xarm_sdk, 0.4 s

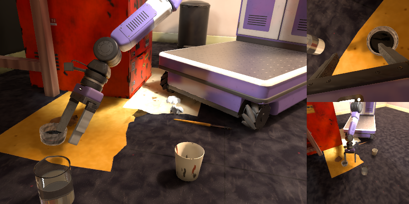R 884 -41 55, 60 10 -79, -5 -98 -17, 110. Camera 1080 572 422, -59 -70 -40, -77 63 3
arm.set_servo_cartesian([883.7, -40.7, 54.8, -168.1, -35.9, -10.2])
arm.set_gripper_position(850)

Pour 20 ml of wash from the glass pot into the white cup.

arm.set_servo_cartesian([848.9, -34.0, 55.6, -168.0, -35.8, -10.2])
